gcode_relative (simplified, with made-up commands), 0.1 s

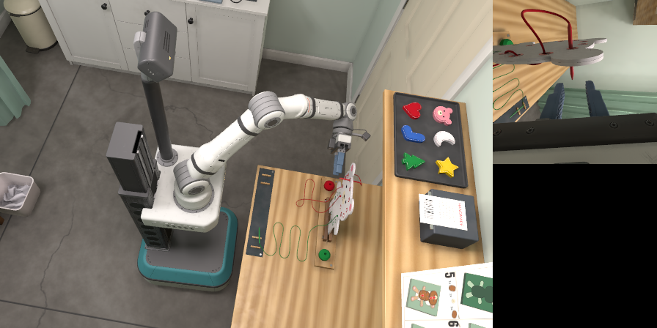R 581 56 344, -5 -96 -27, -1 -27 96, 30. Base. Camera 239 -630 1615, 1 47 -89, 99 11 7

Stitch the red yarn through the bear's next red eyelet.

G91 G1 X0.0 Y-0.5 Z0.2
